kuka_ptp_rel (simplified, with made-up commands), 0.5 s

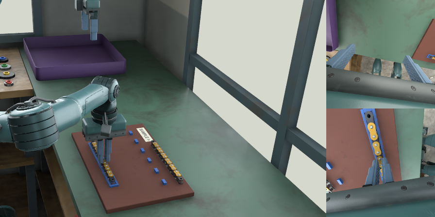R joints 121 54 -118 109 -74 82 -40, 430 -252 44, 0 0 -100, -100 1 0, 8. L joints 140 23 -127 64 -45 100 -150, 506 202 267, 0 0 -100, 0 -100 0, 110. Torso joints 265. Base. Camera 127 -1281 727, 38 82 -44, 92 -39 7

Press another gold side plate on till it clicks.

R: PTP_REL {A1 -1.04, A2 0.07, A3 -0.33, A4 0.08, A5 -0.86, A6 -0.94, A7 0.04}
R: GRIP(8.9)
L: PTP_REL {A1 -0.19, A2 -0.24, A3 0.01, A4 -0.43, A5 0.01, A6 0.14, A7 -0.14}
